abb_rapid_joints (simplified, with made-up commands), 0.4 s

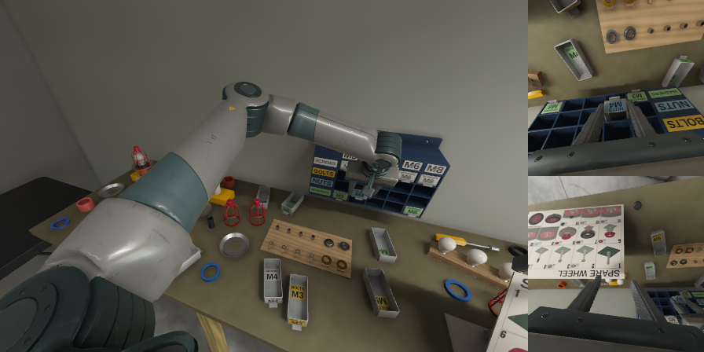R joints 110 48 -91 131 -101 86 -99, 570 -197 301, 50 3 -87, -5 100 0, 68. L joints 105 24 -112 91 72 -71 91, 772 149 178, 48 15 -86, -31 95 -1, 51. Torso joints 736. Base. Head 38 34. Camera 126 54 630, 65 52 -56, 62 -78 0
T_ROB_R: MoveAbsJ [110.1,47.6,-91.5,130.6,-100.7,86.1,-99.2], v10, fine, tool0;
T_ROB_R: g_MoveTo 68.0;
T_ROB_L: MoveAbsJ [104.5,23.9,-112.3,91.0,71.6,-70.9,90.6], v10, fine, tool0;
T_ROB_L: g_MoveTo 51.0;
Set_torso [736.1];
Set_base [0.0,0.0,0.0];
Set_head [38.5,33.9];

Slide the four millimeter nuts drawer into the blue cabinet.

T_ROB_L: MoveAbsJ [104.5,23.9,-112.3,90.9,71.7,-70.9,90.5], v10, fine, tool0;
T_ROB_L: g_MoveTo 66.0;
Set_base [0.1,0.0,0.0];
